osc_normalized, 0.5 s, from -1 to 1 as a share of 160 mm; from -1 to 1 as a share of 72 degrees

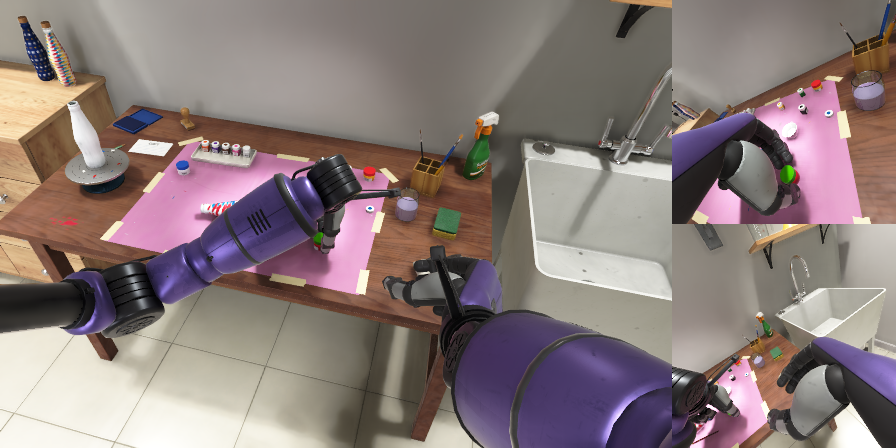R 822 206 957, -7 81 -58, 98 -4 -17, 51, tips 26 43 217, 37 121 219, 7 121 220, -22 121 213, -48 125 191. L 846 543 770, -1 1 -100, -27 -96 -1, 47, tips 27 -45 217, 41 -119 219, 11 -118 219, -18 -72 112, -38 -68 102. Camera 379 -158 1614, 43 58 -69, 82 -57 3

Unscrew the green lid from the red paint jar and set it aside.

[0.001, 0.000, 0.000, 0.000, 0.000, 0.000, 0.39, 0.000, 0.000, 0.000, 0.000, 0.000, 0.000, 0.000, 0.000, 0.000, 0.000, 0.000, 0.000, 0.000, 0.000, 0.000, -0.007, 0.006, 0.037, -0.002, 0.001, -0.675, 0.44, 0.000, 0.000, 0.000, 0.000, 0.000, 0.000, 0.000, 0.000, 0.000, 0.001, 0.007, 0.013, 0.003, 0.002, 0.009]
